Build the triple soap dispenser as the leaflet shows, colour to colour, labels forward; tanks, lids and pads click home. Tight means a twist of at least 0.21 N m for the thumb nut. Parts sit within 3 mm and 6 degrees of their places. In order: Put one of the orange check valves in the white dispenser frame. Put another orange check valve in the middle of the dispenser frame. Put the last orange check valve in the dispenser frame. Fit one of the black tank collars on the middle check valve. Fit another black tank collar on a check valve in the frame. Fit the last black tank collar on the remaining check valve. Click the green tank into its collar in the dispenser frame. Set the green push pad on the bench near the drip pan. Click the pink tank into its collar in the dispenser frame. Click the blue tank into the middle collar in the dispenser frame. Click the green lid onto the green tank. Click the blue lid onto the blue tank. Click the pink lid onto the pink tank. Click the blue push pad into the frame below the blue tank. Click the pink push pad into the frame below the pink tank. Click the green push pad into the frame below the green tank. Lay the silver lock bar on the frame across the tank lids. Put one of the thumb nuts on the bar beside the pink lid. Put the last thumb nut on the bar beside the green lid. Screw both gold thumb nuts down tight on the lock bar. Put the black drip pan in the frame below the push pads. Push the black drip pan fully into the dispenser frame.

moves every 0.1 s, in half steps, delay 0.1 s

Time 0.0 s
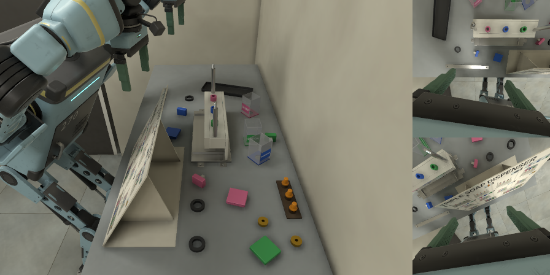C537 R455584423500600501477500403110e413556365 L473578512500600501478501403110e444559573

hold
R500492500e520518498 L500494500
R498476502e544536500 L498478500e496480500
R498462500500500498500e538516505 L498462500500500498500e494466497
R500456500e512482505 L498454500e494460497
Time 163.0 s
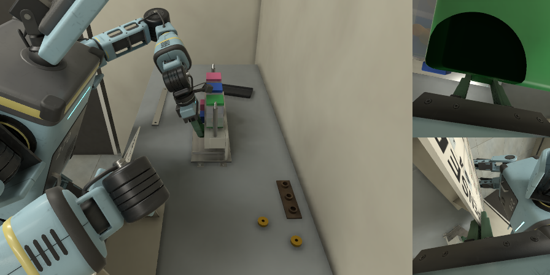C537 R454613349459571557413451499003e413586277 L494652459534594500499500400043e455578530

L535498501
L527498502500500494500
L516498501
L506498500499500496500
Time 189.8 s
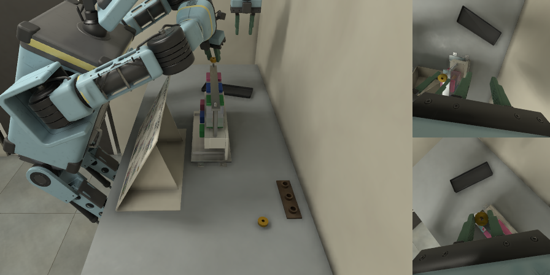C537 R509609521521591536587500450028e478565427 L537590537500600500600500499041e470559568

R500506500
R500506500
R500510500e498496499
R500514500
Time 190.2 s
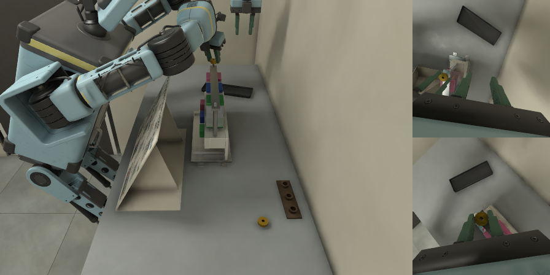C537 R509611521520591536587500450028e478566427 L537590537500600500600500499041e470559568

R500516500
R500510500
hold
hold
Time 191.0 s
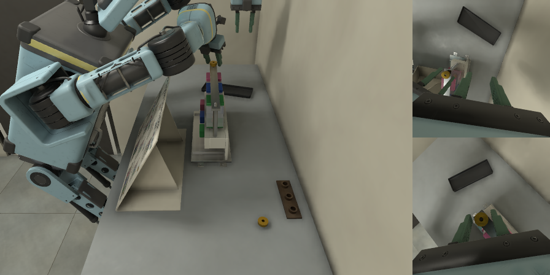C537 R509613521521591536587500450042e478566427 L537588537500600500600500499041e470558567

R499498502 L500516500
R500494500 L500506500
R499480496500504500500
R503468484500508500500
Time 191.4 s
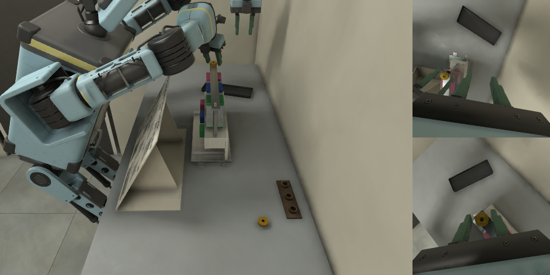C537 R509612521521591536586500450042e478566427 L537590537499600500600501499041e470559568

R513472454497524501500
R521484423494540504500
R523494404494548506500
R525504399494552506500
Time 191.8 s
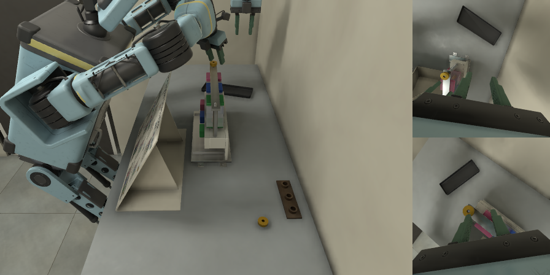C537 R512607509526592528573501432042e477561421 L537590537500600500600500499041e470559568

R525510397494552506500e490478440
R523512398496552507500e489480444
R523514396496552507500
R523518396496552507508
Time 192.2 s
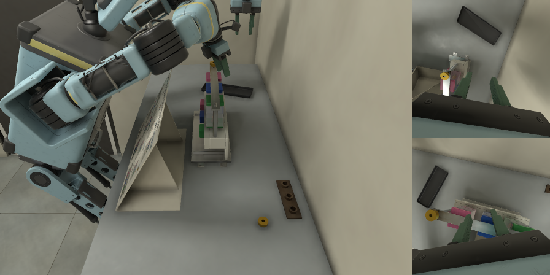C537 R517609486530594514540501408042e475556407 L537590537500600500600500499041e470559568

R522518400498552508500
R520520401499552508500
R520524401499552508500e489500450
R520526401499550508500e488500454
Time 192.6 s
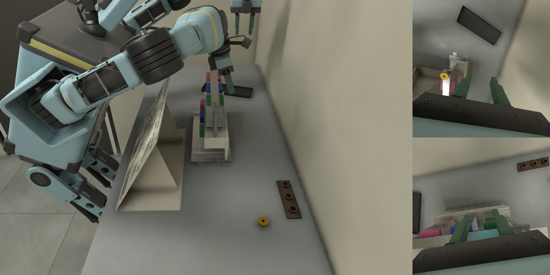C537 R522614463527596501501501400050e474556395 L537590537500600500600500499041e470559568

R519528403499550508500
R519532403502552507500
R520534406502552507500
R518536407502552507500
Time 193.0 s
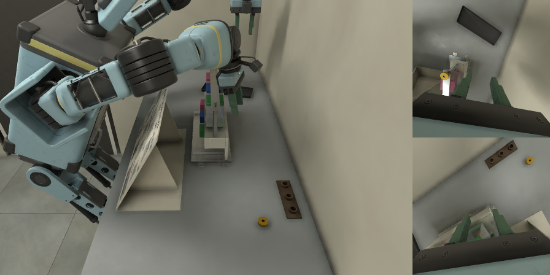C537 R526620441520598492462501408050e471558384 L537590537500600500600500499041e470559568

R517540409504552508500
R518540411504550506500e491520463
R518544411504550506500e490520465
R518544413504552506500e492526466
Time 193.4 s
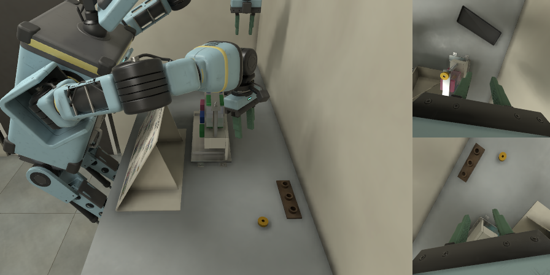C537 R529628424512599489433500426050e469563375 L537590537500600500600500499041e470559568

R518548413505552504500e492530466
R517548415508552502500e492530468
R519550416508552502500
R518548418508550502500
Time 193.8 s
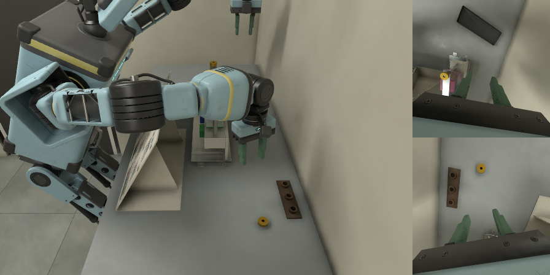C537 R534640402503600491407500464050e468570367 L537590537499600500600501499041e470559568

R518552418506550502500
R518554420506550500500
R518554426506550500500
R516552432506546500500
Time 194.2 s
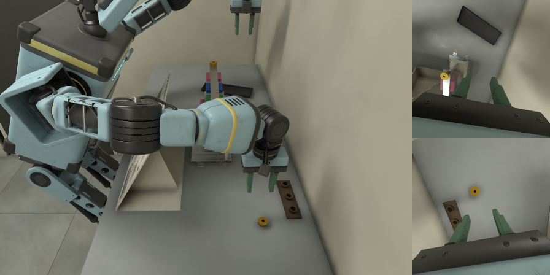C537 R538652384500600496400500502050e467578362 L537590537500600500600500499041e470559568

R511544453505534497500
R507532473503522499500
R504516489503512499500
hold
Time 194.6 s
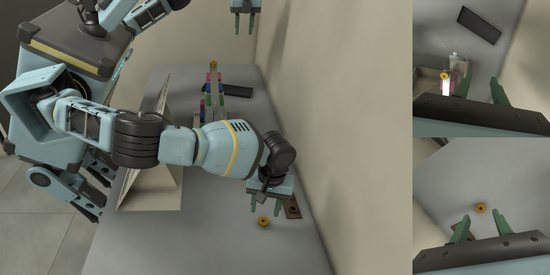C537 R540660374499600500403499525050e467585360 L537590536500600500600500499041e470559568

hold
hold
R500516500e504498506
R500532500e506508506
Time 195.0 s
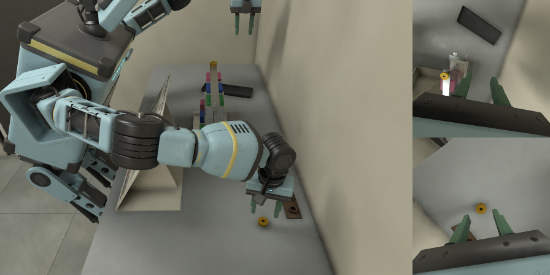C537 R540661374500600500403500526050e467585360 L537590537500600500600500499041e470559568

R500538500498498499500
R500540500
R500532500
R500524500
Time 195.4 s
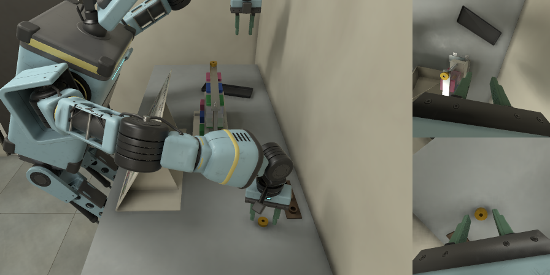C537 R540669374500600499403500525050e468588361 L537590536499600500600501499041e470559568

R500512500
hold
hold
R500500500500500500469
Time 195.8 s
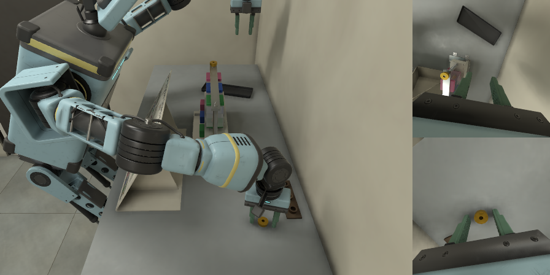C537 R540672374500600499403500525050e468590362 L537590537500600500600500499041e470559568

hold
hold
hold
hold
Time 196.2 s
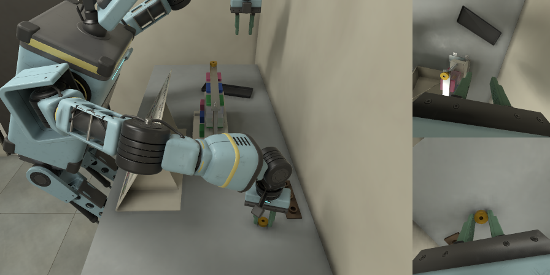C537 R540672374500600499403500525029e468590362 L537590537500600500600500499041e470559568

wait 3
R499484502 L487494494
R498464506499498502500 L471490484
R492440518500496500500 L449502471e477490532
R485426533500494500500 L429524460e473494544
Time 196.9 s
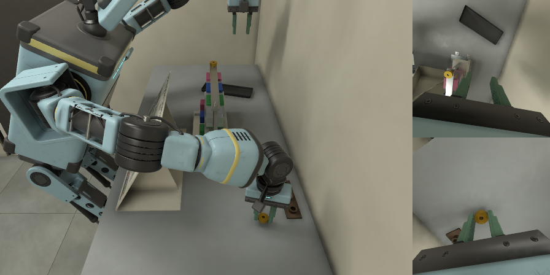C537 R539666375500600499403500524029e468588361 L533589534500600500600500499041e469558570

R476422547500494500500 L419538457e475500544
R473426558500494500500 L420544455e479506539
R471430564499492502500 L426550457e486510531
R470434566501492503500 L436552462e490510524
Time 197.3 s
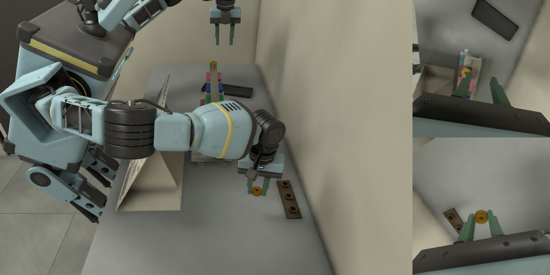C537 R534650386500600499402501519029e464578359 L515598525500600501600500499041e464558579

R467438569502494501500 L456546475
R466440571500494500500 L475536486
R466442573500492500500e498460518 L489520494
R466442573500492500500
